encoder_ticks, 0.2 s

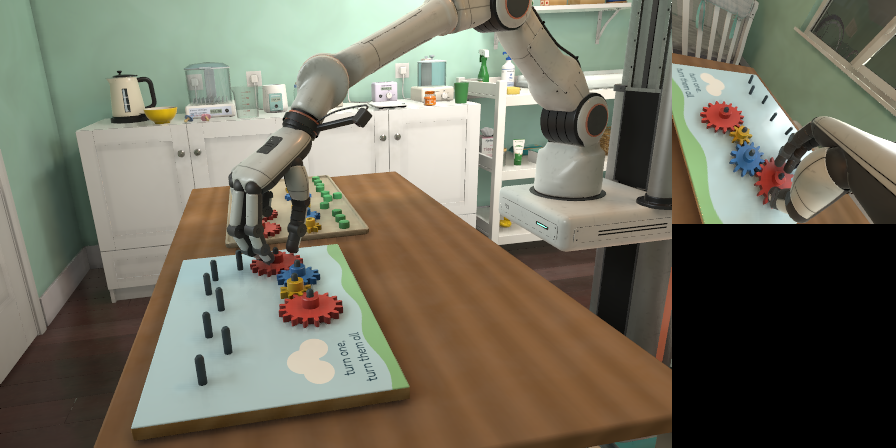R joints -18 40 73 5 36 -30, 785 295 54, 0 2 -100, 87 49 1, 34, tips 21 37 177, 33 92 178, 9 92 178, -14 57 90, -31 56 81. Torso joints 358. Base. Camera 813 1089 348, -15 -94 -31, -98 18 -5
1839,2501,2874,2105,2462,1708,34,21,37,177,33,92,178,9,92,178,-14,57,90,-31,56,81,358,0,0,2048

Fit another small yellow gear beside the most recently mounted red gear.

1845,2475,2879,2087,2481,1715,31,21,40,177,34,93,178,9,93,178,-14,57,93,-31,56,84,358,0,0,2048
